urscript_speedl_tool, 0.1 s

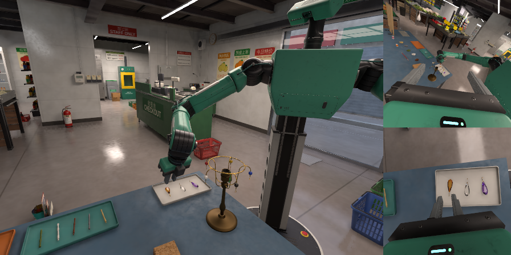R -73 404 641, -23 91 36, 81 -2 58, 22. L 497 -67 374, -89 25 38, 32 -25 91, 110. Camera 496, 1 28 96, 100 -3 0

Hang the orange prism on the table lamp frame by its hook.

speedl(in_tool([-0.039, -0.005, 0.096, -0.22, -0.03, 0.49]), a=5) # right
rq_move(203) # right
speedl(in_tool([0.000, 0.000, 0.000, 0.00, 0.00, 0.00]), a=5) # left
rq_move(0) # left
